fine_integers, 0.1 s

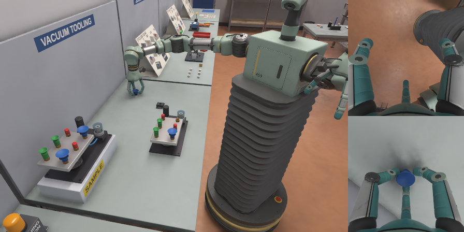R 477 -621 23, 0 0 -100, 21 98 0, 34, tips 0 -24 147, 22 13 147, -22 13 147. L 268 325 346, 0 0 -100, 0 -100 0, 142, tips 0 82 147, 71 -41 147, -71 -41 147. Base. Camera 1018 503 700, -49 -66 -57, -80 60 1
47722,-62099,2279,-3237,-31204,-10,3385,0,-2404,14680,2214,1293,14683,-2160,1278,14707,26783,32453,34591,31409,10,-43,14210,0,8201,14657,7108,-4105,14653,-7109,-4103,14653,0,0,0

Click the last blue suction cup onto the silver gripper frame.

47726,-62106,2280,-3236,-31205,16,2818,0,-2078,14532,1780,1003,14482,-1729,989,14506,26766,32463,34592,31395,9,-50,14210,0,8202,14656,7110,-4106,14652,-7110,-4104,14653,-23,-3,0
